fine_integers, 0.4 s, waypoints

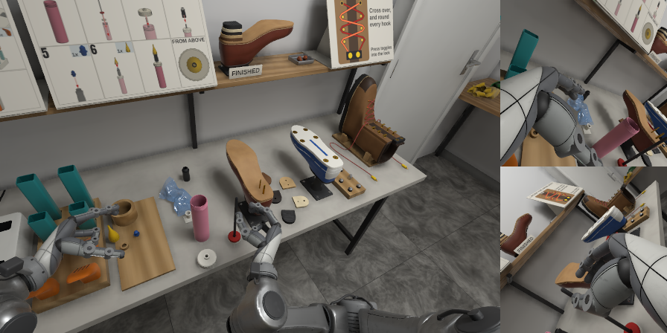R 530 -91 182, 98 17 -3, 17 -98 0, 25, tips 15 30 133, 25 71 135, 6 71 134, -11 44 71. L 600 210 190, 0 -94 -34, -100 0 0, 104, tips 9 10 133, 26 -112 135, 7 -112 135, -11 -43 71. Base. Camera 176 118 713, 64 -37 -67, -44 -89 7
53013,-9129,18225,-21586,-1898,-21022,2470,1530,3028,13335,2536,7109,13484,635,7127,13440,-1088,4355,7058,60000,21032,18961,14626,-14597,10284,10370,875,1019,13278,2565,-11235,13489,679,-11236,13537,-1077,-4313,7128,0,0,0

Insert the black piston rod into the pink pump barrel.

56931,-8242,18156,-21670,-1899,-20935,3028,1463,2745,13383,2543,7378,13539,637,7416,13511,-1088,4352,7059,60016,21042,18951,14623,-14597,10286,10370,841,1021,13272,2552,-11198,13514,681,-11253,13536,-1079,-4312,7137,-6,-12,0
